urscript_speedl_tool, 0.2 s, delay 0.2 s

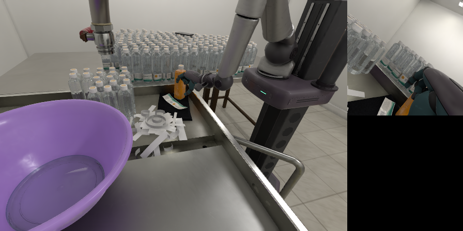R 56 373 798, -40 81 43, -55 -59 60, 41, tips 15 8 124, 15 85 126, 6 43 74, -10 40 66, -21 39 59. Camera 530, 2 57 82, 100 -4 0

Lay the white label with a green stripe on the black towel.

speedl(in_tool([0.010, 0.044, -0.045, 0.00, 0.00, 0.00]), a=5)
rq_move(146)
set_thumb([0.000, 0.000, 0.000])
set_index([0.000, 0.000, 0.000])
set_middle([0.000, 0.000, 0.000])
set_ring([0.000, 0.000, 0.000])
set_little([0.000, 0.000, 0.000])
